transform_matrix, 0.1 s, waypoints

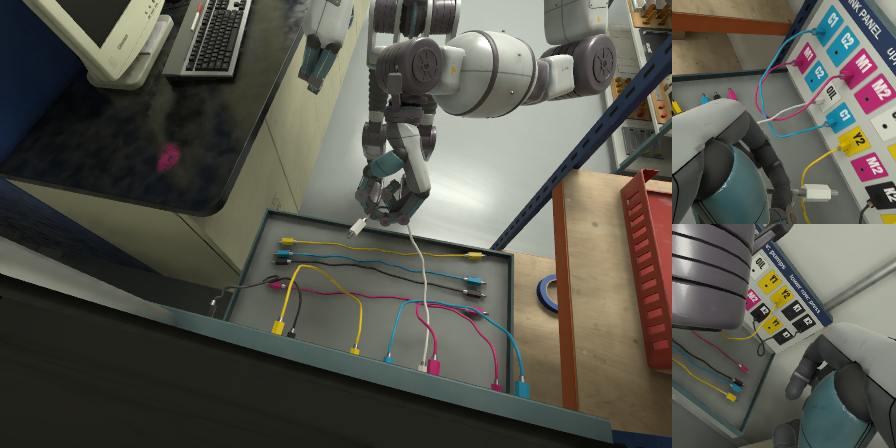R 517 -171 1132, 4 -31 -95, 99 -9 7, 17, tips 24 32 133, 25 84 135, 8 55 93. L 725 -52 1014, 57 -59 -57, -40 -80 44, 0, tips 26 -46 134, 28 -63 136, 9 -56 78. Base. Camera 1015 -30 1539, -45 -14 -88, -15 99 -7
right matrix: 0.107 0.993 0.042 0.517 0.946 -0.089 -0.311 -0.171 -0.305 0.073 -0.950 1.132; gripper: 0.017; thumb: 0.024 0.032 0.133; index: 0.025 0.084 0.135; middle: 0.008 0.055 0.093
left matrix: 0.719 -0.398 0.570 0.725 0.027 -0.804 -0.594 -0.052 0.695 0.442 -0.567 1.014; gripper: 0.000; thumb: 0.026 -0.046 0.134; index: 0.028 -0.063 0.136; middle: 0.009 -0.056 0.078
base: 0.000 0.000 0.000

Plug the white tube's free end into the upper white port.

right matrix: 0.107 0.993 0.041 0.518 0.946 -0.089 -0.310 -0.171 -0.305 0.072 -0.950 1.131; gripper: 0.016
left matrix: 0.747 -0.245 0.617 0.787 0.221 -0.785 -0.579 -0.047 0.627 0.569 -0.533 1.021; thumb: 0.029 -0.073 0.117; index: 0.034 -0.039 0.116; middle: 0.009 -0.055 0.078
